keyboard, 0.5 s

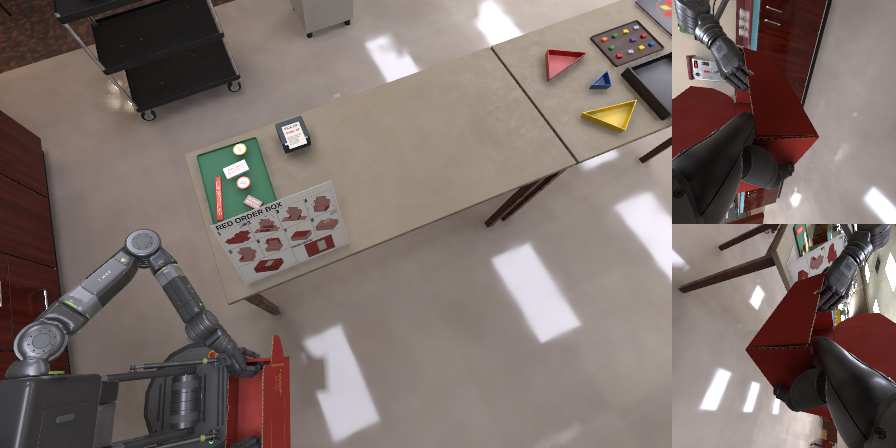R -263 1178 -263, 60 80 5, -9 0 100, 5, tips 14 37 124, 20 56 124, 4 56 124, -12 58 121, -27 57 109. L -292 1178 -17, 61 79 6, -11 1 99, 5, tips 13 -35 124, 21 -55 125, 4 -56 124, -12 -57 122, -28 -57 109. Base. Camera 1309, -3 94 35, 100 3 0

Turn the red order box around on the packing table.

R> x5 thumb 0 2 -1 L> x5 B -89 69 -8.6
